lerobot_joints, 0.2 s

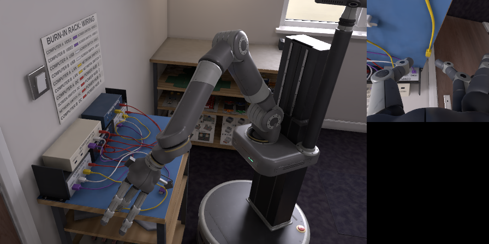R joints 1 30 32 99 -79 53 -10, 720 165 52, 57 -21 -80, 40 91 5, 53, tips 0 -48 176, 30 125 157, 0 28 178, -30 123 158. Torso joints 534. Base. Camera 811 855 756, -34 -78 -52, -92 38 3
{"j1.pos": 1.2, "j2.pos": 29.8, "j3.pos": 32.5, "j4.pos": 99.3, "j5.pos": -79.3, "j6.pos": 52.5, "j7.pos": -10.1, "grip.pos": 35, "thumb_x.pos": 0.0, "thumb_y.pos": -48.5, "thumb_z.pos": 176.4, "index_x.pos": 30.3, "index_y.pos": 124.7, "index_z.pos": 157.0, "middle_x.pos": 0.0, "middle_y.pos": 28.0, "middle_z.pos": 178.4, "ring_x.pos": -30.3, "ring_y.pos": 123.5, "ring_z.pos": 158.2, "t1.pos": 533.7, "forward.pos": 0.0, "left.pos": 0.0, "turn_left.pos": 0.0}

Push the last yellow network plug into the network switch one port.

{"j1.pos": 1.1, "j2.pos": 30.0, "j3.pos": 32.4, "j4.pos": 99.3, "j5.pos": -79.5, "j6.pos": 52.4, "j7.pos": -9.9, "grip.pos": 25, "thumb_x.pos": 0.0, "thumb_y.pos": -36.5, "thumb_z.pos": 176.4, "index_x.pos": 30.3, "index_y.pos": 125.0, "index_z.pos": 156.7, "middle_x.pos": 0.0, "middle_y.pos": 23.6, "middle_z.pos": 178.4, "ring_x.pos": -30.3, "ring_y.pos": 125.1, "ring_z.pos": 157.3, "t1.pos": 533.7, "forward.pos": 0.1, "left.pos": 0.0, "turn_left.pos": 0.0}
